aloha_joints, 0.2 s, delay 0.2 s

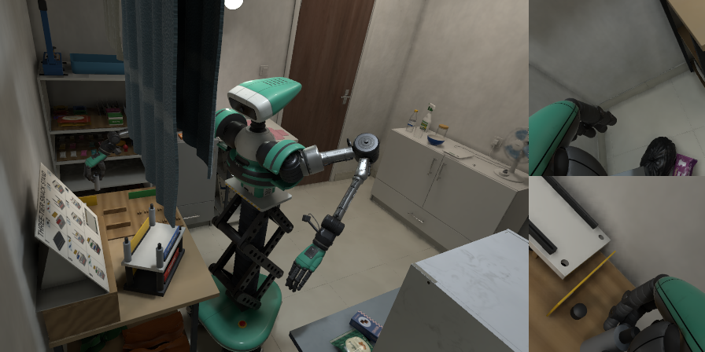R joints 53 77 -61 70 92 -41 -11, 521 -567 115, -1 -1 -100, 100 -3 -1, 18, tips 15 29 124, 23 61 125, 7 61 125, -10 40 59, -21 40 54. L joints 61 147 -99 135 113 -20 -32, 171 482 151, -5 0 -100, -100 -1 5, 96, tips 15 12 123, 21 -106 124, 4 -106 125, -13 -107 122, -28 -104 102. Torso joints 312. Base. Camera 937 991 1014, -62 -62 -47, -75 65 13
[1.069, 2.562, -1.732, 2.364, 1.977, -0.346, -0.560, 1.00, 0.015, 0.012, 0.123, 0.021, -0.106, 0.124, 0.004, -0.106, 0.125, -0.013, -0.107, 0.122, -0.028, -0.104, 0.102, 0.923, 1.340, -1.058, 1.217, 1.598, -0.719, -0.186, 0.18, 0.015, 0.029, 0.124, 0.023, 0.061, 0.125, 0.007, 0.061, 0.125, -0.010, 0.040, 0.059, -0.021, 0.040, 0.054, 0.312, 0.000, 0.000, 0.000]

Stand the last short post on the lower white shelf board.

[1.071, 2.562, -1.733, 2.363, 1.977, -0.347, -0.562, 1.00, 0.015, 0.012, 0.123, 0.021, -0.106, 0.124, 0.004, -0.106, 0.125, -0.013, -0.107, 0.122, -0.028, -0.104, 0.102, 0.938, 1.399, -1.048, 1.345, 1.548, -0.754, -0.090, 0.03, 0.016, 0.039, 0.122, 0.023, 0.056, 0.124, 0.006, 0.057, 0.123, -0.010, 0.041, 0.057, -0.021, 0.041, 0.052, 0.313, 0.000, 0.000, 0.000]
